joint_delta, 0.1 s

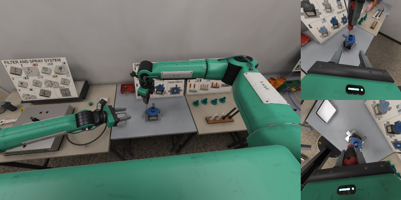R joints 83 22 -95 101 -99 83 22, 538 -21 1098, 1 1 -100, 84 -54 1, 33. L joints 53 62 -89 127 -141 17 20, 461 103 1071, 38 -78 -50, -89 -45 2, 55. Torso joints 839. Base. Head -5 53. Camera 130 -5 1622, 60 -6 -80, -9 -100 0

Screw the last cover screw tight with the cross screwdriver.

R495498504499500506760467 L501500500500501500500500 B500500500 E499499
